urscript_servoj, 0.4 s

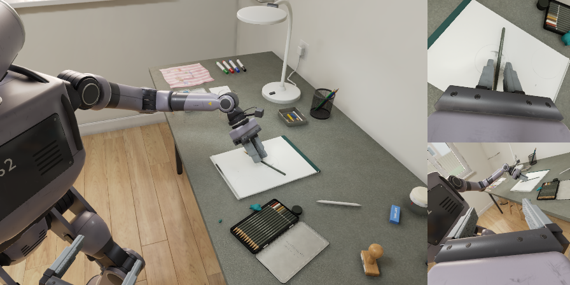R joints 46 28 -25 93 -58 82 -39, 431 -78 251, -24 96 -13, 94 20 -29, 94. L joints -1 57 14 85 -104 60 -32, 483 540 27, 67 -18 -72, -27 -96 -1, 23. Torso joints 278. Camera 734 -274 737, -36 70 -61, 89 46 0
servoj([0.7982, 0.4874, -0.4377, 1.6175, -1.0193, 1.4369, -0.6721]) # right
rq_move(0) # right
servoj([-0.0156, 0.9873, 0.2467, 1.4885, -1.8076, 1.0412, -0.5557]) # left
rq_move(191) # left
set_torso([0.278])

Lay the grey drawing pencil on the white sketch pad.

servoj([0.7967, 0.4876, -0.4376, 1.6179, -1.0196, 1.4369, -0.6734]) # right
servoj([-0.1433, 1.0467, 0.4527, 1.6124, -1.7621, 1.1544, -0.4903]) # left
rq_move(4) # left
